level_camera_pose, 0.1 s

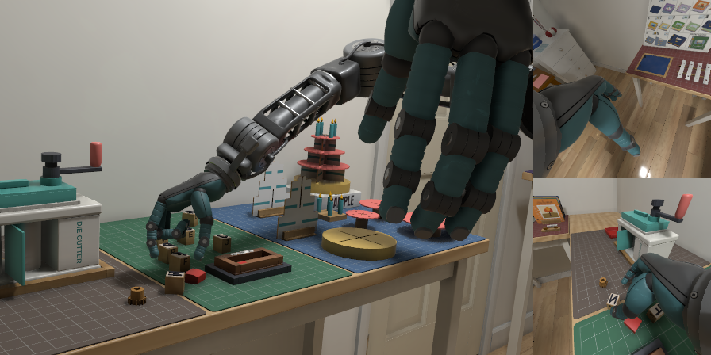R -119 301 938, 1 85 -52, -100 -1 -3, 34, tips 15 13 124, 15 81 126, 6 43 75, -10 40 66. L 74 52 360, -24 95 21, -2 -22 97, 96, tips 15 12 123, 21 -106 124, 4 -106 125, -13 -107 122. Base. Camera 362, 1 18 98, 100 -7 0
R470575484501585448400499497034t500500500i500500500m500500500r500500500 L519513340476595521498478597096t500500500i500500500m500500500r500500500 B500500500

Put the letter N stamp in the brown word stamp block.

R471578482501586448400500497026t500506500i500495500
